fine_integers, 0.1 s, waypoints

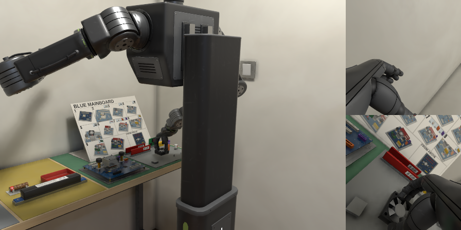R 365 -285 852, 0 0 -100, 99 -13 0, 45, tips 13 10 104, 20 67 105, 6 67 105, -9 35 48, -18 35 44. L 582 72 1306, -12 -98 17, -96 7 -27, 81, tips 13 10 103, 18 -89 104, 3 -89 105, -11 -90 102, -24 -88 86. Base. Camera -622 763 1330, 64 -74 -21, -75 -66 2
36523,-28469,85164,23563,20768,73,4490,1257,983,10430,2000,6721,10538,567,6746,10501,-855,3482,4776,-1829,3486,4354,58240,7180,130610,8578,-12994,14122,8060,1265,1029,10332,1775,-8899,10427,333,-8947,10526,-1055,-9014,10208,-2363,-8787,8574,0,0,0

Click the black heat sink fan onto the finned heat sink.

37331,-25023,87515,23617,20832,127,3093,1367,2841,10141,1909,5700,10426,540,5815,10313,-853,3510,4716,-1779,3429,4399,58260,7209,130604,8575,-12991,14132,8060,1263,1028,10332,1775,-8898,10428,333,-8947,10526,-1057,-9014,10208,-2364,-8787,8574,-8,-18,-8
